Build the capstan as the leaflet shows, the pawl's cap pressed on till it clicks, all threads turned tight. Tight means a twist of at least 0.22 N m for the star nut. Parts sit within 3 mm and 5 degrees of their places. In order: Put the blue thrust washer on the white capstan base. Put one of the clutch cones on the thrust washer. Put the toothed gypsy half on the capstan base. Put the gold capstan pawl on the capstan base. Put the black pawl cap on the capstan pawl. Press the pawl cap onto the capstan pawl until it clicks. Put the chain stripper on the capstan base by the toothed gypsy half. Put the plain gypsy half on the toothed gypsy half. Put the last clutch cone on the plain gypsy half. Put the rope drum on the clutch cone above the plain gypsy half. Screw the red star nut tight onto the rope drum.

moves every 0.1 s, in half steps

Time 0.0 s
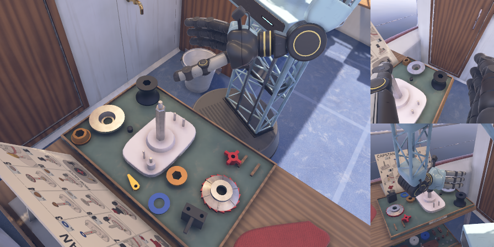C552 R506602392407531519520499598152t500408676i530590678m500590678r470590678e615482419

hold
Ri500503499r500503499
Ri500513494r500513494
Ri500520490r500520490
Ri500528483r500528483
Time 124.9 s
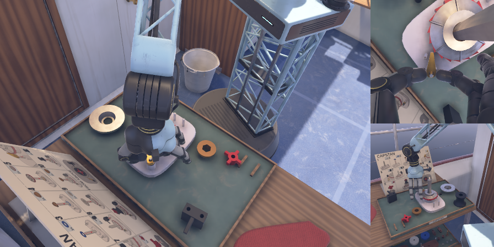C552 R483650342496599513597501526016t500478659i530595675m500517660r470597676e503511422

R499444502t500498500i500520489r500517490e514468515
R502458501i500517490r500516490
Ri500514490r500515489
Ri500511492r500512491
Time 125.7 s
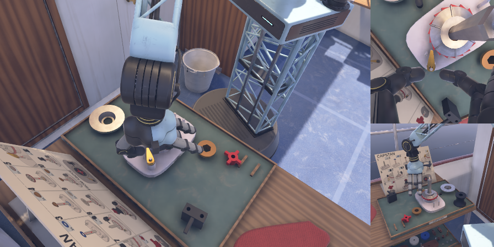C552 R483643342496599513597501526031t500472663i530621660m500526665r470623658e505507424

Rt500449520i500504496m500547519
Rt500446511m500553510r500502498
Rt500456500
Ri500504496m500523497
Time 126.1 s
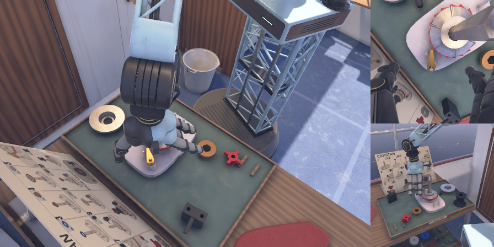C552 R483643342496599514597501526143t500416678i530622660m500582680r470623659e505507424

Rt500487497
hold
R499498502t500500499i500503497m500500499r500502498
R499490502500498500500t500506500m500495500
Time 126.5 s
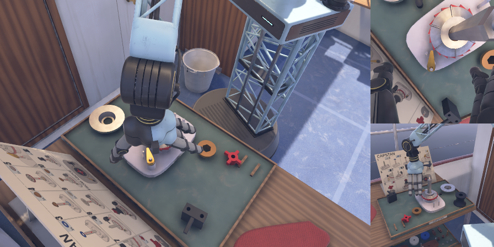C552 R483643342496599514597501526152t500409677i530622660m500589678r470623659e505507424

R501480503498494499500t500509500m500492500
R503476509498490499500t500509499m500490499
R505476518498488499500t500510499m500490499
R506482523497486498500t500509499m500490499
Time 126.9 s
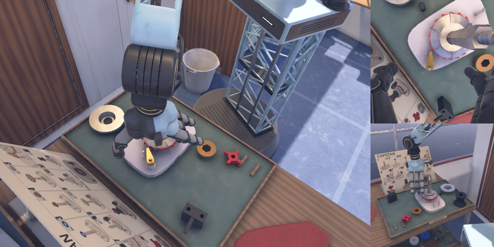C552 R483639344495599512594500533131t500421676i530621660m500576678r470622659e505504427

R506488526498486496500t500507500m500490500
R505492528498486496500t500506500m500489500
R506494526498486496500t500506500m500489500
R506496526497486498500t500507499m500489500
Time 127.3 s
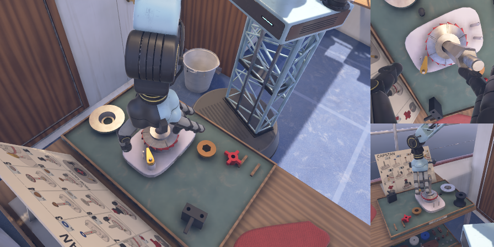C552 R485637350497599510590499543111t500429676i530621660m500563678r470622659e504500433

R505498525498486499500t500508499m500489500
R505498525499484497500t500508500m500489501
R506498523498484496500t500508500m500488500
R505500525498486496500t500509500m500488500
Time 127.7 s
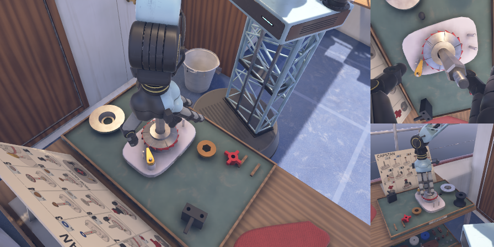C552 R486637355497600508585498552088t500437676i530621660m500549678r470622659e503497438

R504500527498486496500t500509500m500488500
R502500526499486497500t500510500m500489500
R499498526499484497500t500509500m500489500
R498498528498484496500t500509500m500488500
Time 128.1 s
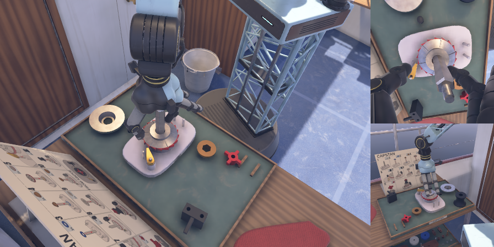C552 R486637360499600507579497561066t500448676i530621660m500537678r470622659e501495443

R494498530498486496500t500510500m500501500
R487500533498486496500t500511500
R481500531499486497500t500512500
R472500530499490497500t500512500
